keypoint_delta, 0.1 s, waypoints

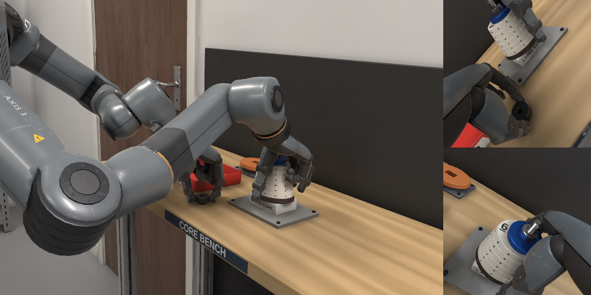R 118 299 841, -10 99 14, 81 -1 59, 91, tips 17 -7 123, 28 100 125, 6 101 125, -13 40 67. L -32 332 881, 0 100 0, -95 0 -30, 14, tips 16 -26 123, 25 -67 125, 6 -45 63, -13 -42 57. Base. Camera 1210, 1 25 97, 100 -2 0

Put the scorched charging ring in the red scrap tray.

R498500502515500510487500489t500511500i499490500m500490500r500499501 L500500499513500506486500498t500498500i499502500m500500500r500499500 B500500500
